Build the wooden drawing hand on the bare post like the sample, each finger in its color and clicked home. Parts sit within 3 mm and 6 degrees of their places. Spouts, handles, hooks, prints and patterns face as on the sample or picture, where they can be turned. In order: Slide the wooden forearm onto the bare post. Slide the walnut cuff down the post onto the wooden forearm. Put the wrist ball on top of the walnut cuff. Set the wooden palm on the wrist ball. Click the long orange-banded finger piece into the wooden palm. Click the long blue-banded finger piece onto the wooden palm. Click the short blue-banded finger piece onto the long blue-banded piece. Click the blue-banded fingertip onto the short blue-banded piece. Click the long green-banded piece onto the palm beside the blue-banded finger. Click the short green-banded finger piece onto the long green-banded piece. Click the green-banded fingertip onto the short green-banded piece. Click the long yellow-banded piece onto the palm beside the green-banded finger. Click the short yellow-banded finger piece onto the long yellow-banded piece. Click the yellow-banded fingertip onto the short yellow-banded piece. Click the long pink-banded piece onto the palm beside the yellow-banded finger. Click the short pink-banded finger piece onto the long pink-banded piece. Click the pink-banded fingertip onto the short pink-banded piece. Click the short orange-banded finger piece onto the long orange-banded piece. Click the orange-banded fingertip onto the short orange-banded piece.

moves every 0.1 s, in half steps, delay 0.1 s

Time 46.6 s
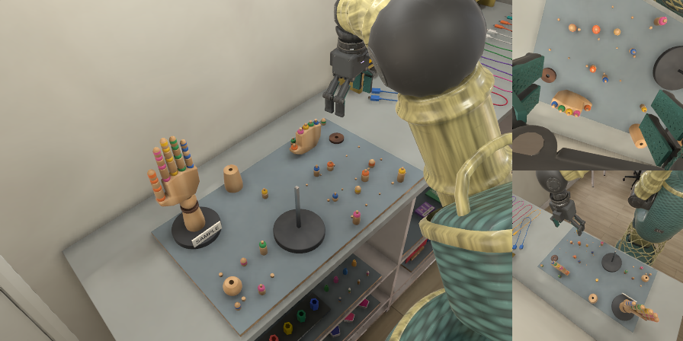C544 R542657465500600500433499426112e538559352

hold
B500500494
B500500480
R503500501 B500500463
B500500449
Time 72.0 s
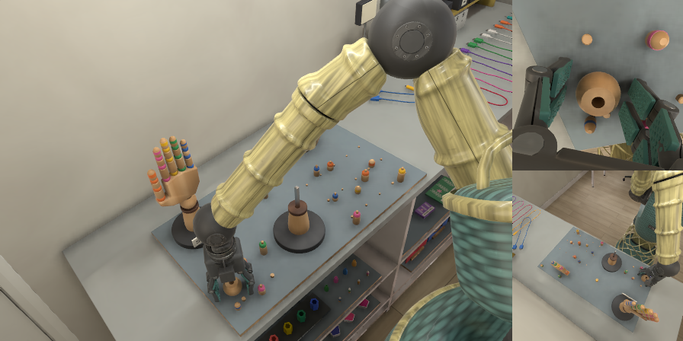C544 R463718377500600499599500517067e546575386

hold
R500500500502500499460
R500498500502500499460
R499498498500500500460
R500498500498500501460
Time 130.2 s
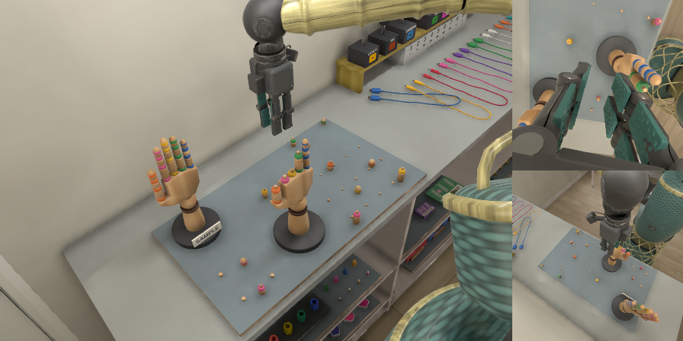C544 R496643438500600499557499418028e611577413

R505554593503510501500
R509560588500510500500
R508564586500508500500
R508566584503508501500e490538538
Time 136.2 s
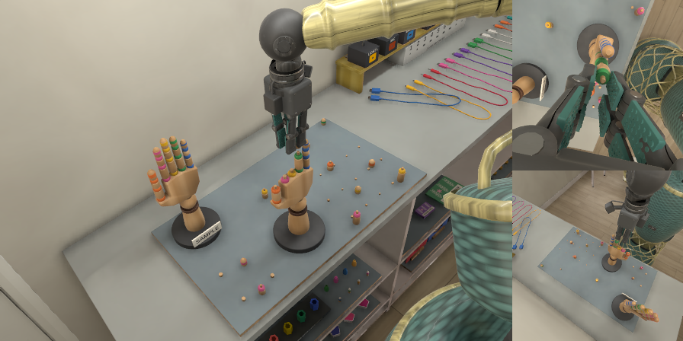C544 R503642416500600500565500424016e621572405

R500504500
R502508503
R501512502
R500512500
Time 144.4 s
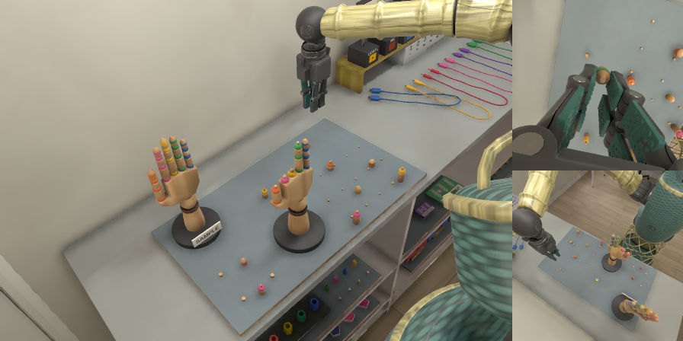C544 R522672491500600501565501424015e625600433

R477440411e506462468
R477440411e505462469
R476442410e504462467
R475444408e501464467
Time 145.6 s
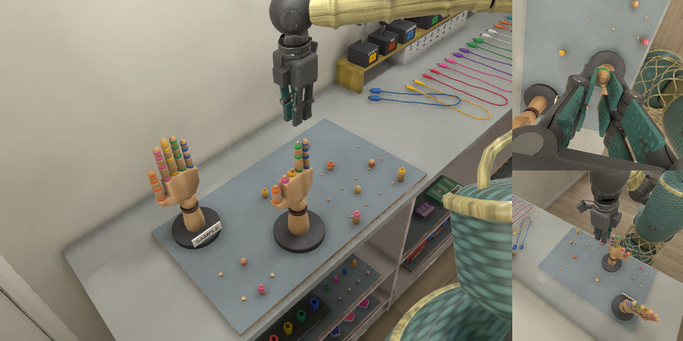C544 R507638431500600501565500424015e624576409

R477476411e486474469
R482496436
R489510462
R495512484
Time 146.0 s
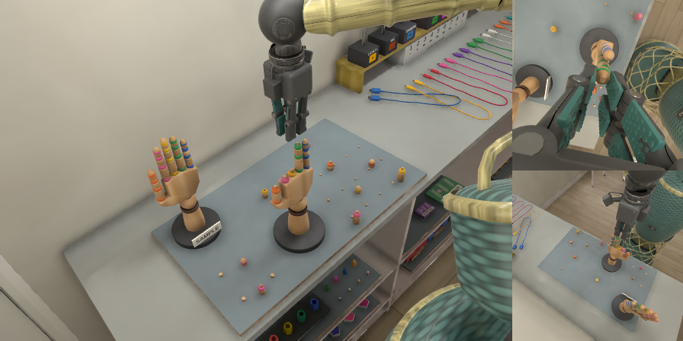C544 R503636417500600500565500424015e622572404

hold
R499498498
hold
hold
R499506498
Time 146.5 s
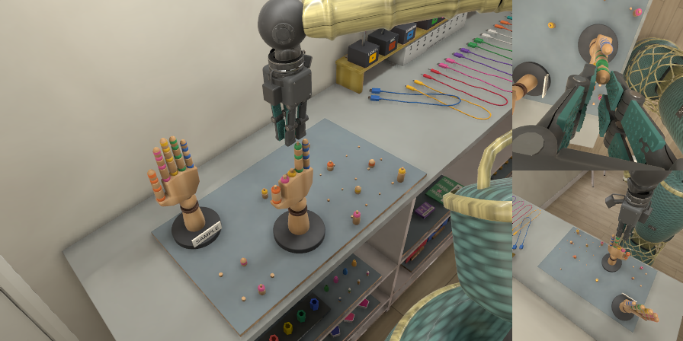C544 R503637416500600500565500424015e622572404

R499510498
R500512500
R500512500
R502514499
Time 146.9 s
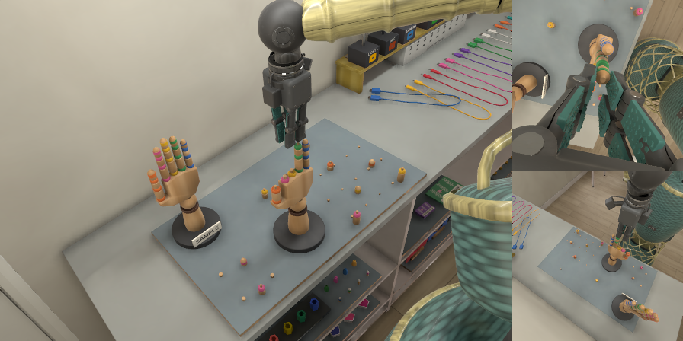C544 R503639416500600500565500424015e622572405

R499514498
R499516498
R500518500
R500524500
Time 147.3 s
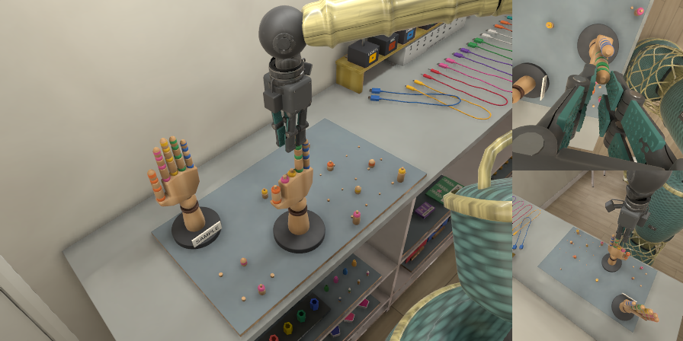C544 R503641416500600500565500424015e621572405

R498528501
hold
hold
hold
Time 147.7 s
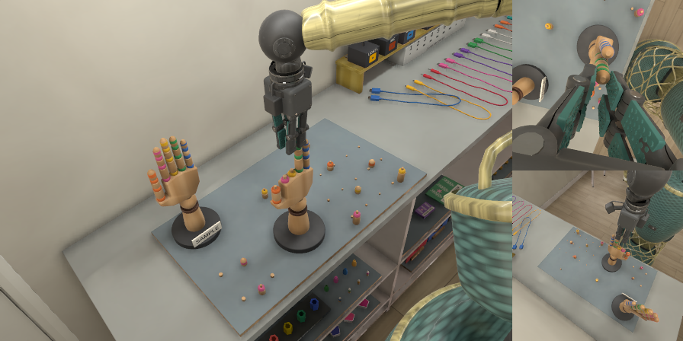C544 R503642416500600501565500424015e621572405

R498508501
R498500501498500501521
R498498501
hold
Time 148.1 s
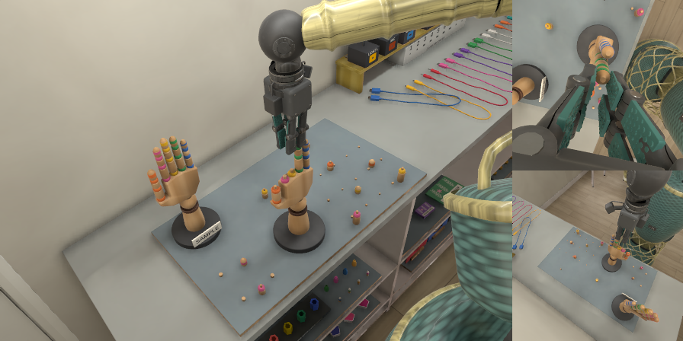C544 R503642416501600500565500424027e621572405

hold
hold
hold
R499480498
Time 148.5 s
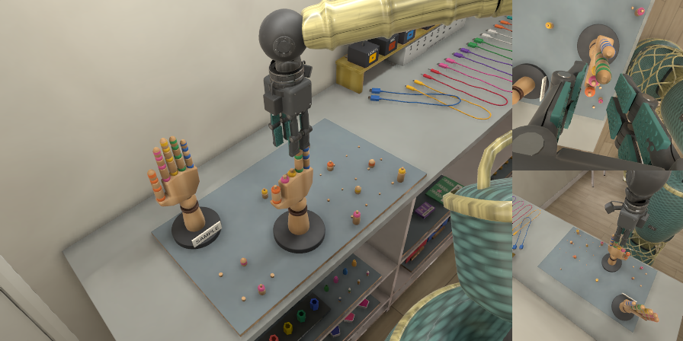C544 R503642416500600500565500424036e621572405

R505466501
R530482522e530512507
R557514545e555528521
R574538561e568536527
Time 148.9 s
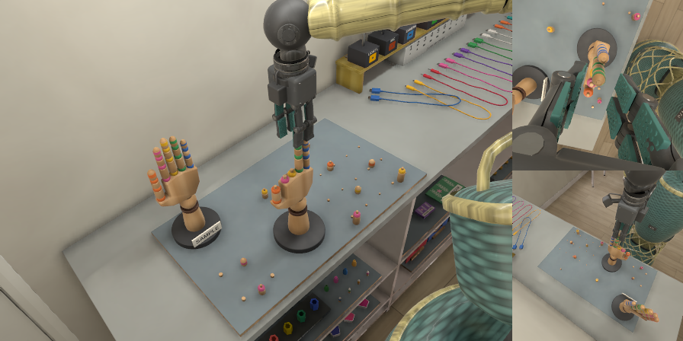C544 R509639421500600500565500424036e628574406

R577546558e571540525
R577552554e572542522
R578554556e571544520
R581556556e571546520
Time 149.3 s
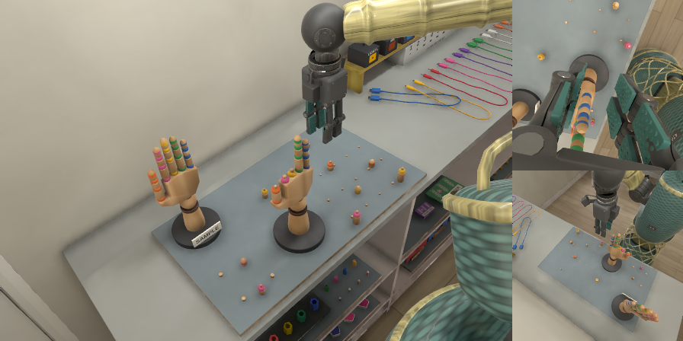C544 R526650433499600500565500424036e644584411

R579558553e570550519
R577560550e568552515
R578562549e566554512
R577562547e565556510
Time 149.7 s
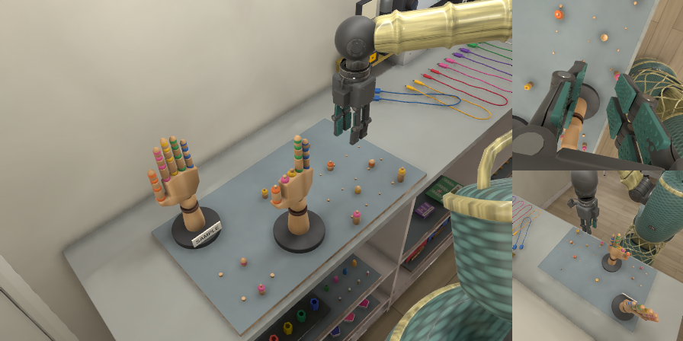C544 R543664445499600500565500424036e659596415

R577564542e569578521
R575568539e572596527
R576574536e569590517
R576578529e565580503
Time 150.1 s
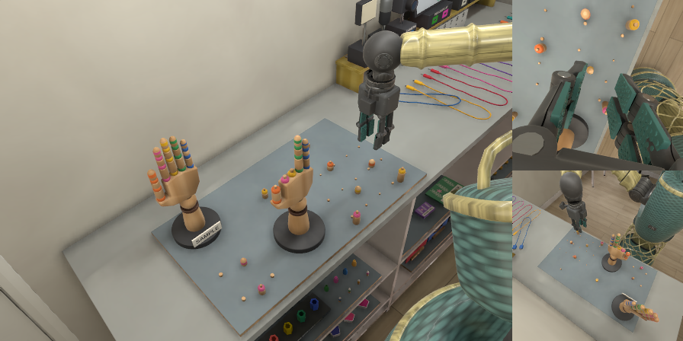C544 R560679454499600500565500424036e675614419

R572578519e560580499
R564580506e563602504
R555578497e555598502
R538562489e537566496
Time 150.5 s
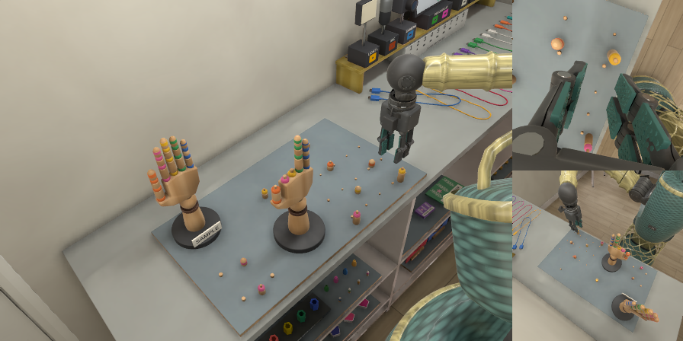C544 R574697456499600500565500424036e689635419

R520538483e520536495
R506516487e508516498
Re500504500
hold
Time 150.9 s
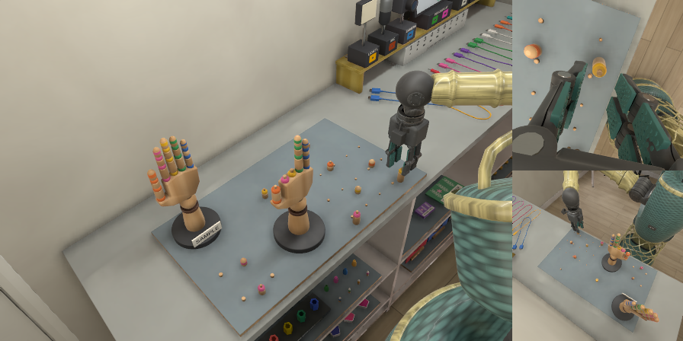C544 R577702454500600500565500424036e692640419

hold
hold
R495514499
R492530498500502500500
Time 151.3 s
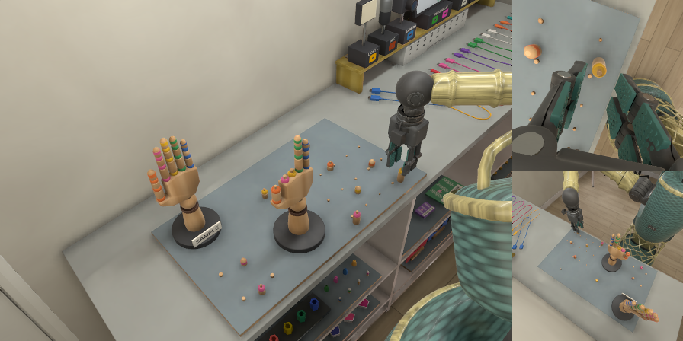C544 R577703454500600500565500424036e691640419

R495546499
R496554498
R499548498e498516508
R499532498500500500464e499512505
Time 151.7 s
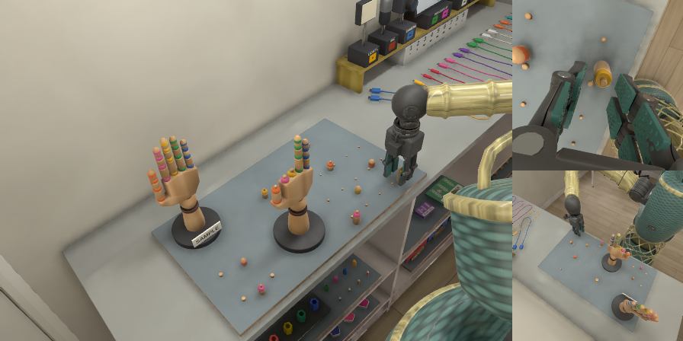C544 R576714454500600500564500423036e690642421

R499516498e499508503
hold
hold
hold
